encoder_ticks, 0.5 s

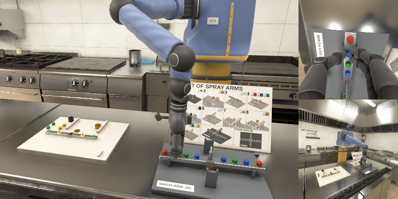R joints 88 30 -111 81 -68 2 -37, 859 -213 84, -1 0 -100, -100 2 1, 8, tips 0 -16 176, 15 14 178, -15 14 178. Torso joints 900. Base. Camera 1563 -193 565, -92 -17 -36, -18 98 0
3055,2392,779,2969,1274,2070,1624,8,0,-16,176,15,14,178,-15,14,178,900,0,0,2048

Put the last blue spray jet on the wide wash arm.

3056,2393,780,2970,1272,2071,1624,14,0,-19,177,15,18,178,-15,18,178,900,0,0,2048
